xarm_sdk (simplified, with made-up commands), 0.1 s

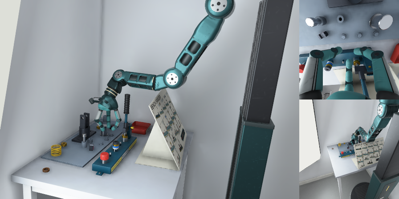R 520 12 95, -6 -1 -100, -60 -80 4, 34, tips 0 -30 151, 20 12 150, -20 12 150. Base. Camera 53 1152 563, 23 -94 -25, -96 -25 8
arm.set_servo_cartesian([520.1, 12.3, 95.4, 177.8, 2.5, -36.7])
arm.set_gripper_position(198)
arm.move_thumb(0.0, -29.7, 151.4)
arm.move_index(20.2, 11.6, 150.5)
arm.move_middle(-20.5, 11.8, 150.4)
base.move(0.0, 0.0, 0.0)

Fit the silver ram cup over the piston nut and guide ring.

arm.set_servo_cartesian([528.1, -0.5, 94.3, 177.3, 2.1, -44.1])
arm.set_gripper_position(251)
arm.move_thumb(0.0, -30.9, 153.0)
arm.move_index(26.5, 15.7, 152.7)
arm.move_middle(-26.9, 15.9, 152.7)
